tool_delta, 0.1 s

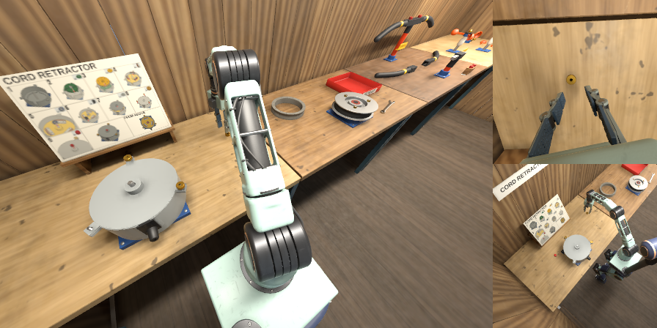R -120 530 696, 1 100 0, 70 0 -71, 49. Base. Camera 1461, 0 77 64, 100 0 0

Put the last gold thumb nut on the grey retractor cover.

R523503516501501495500 B500500500
